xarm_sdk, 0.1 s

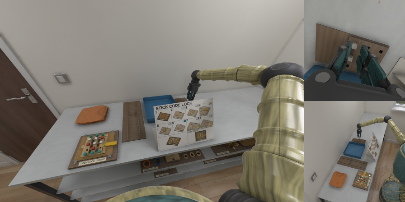R 817 -602 935, 0 1 -100, -100 8 0, 23. Base. Camera 135 -25 1501, 77 -21 -60, -27 -96 0
arm.set_servo_cartesian([816.8, -601.6, 935.4, 179.8, 0.7, -94.5])
arm.set_gripper_position(178)
base.move(0.0, 0.0, 0.0)

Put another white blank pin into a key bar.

arm.set_servo_cartesian([818.2, -604.0, 921.7, 180.2, 0.4, -94.5])
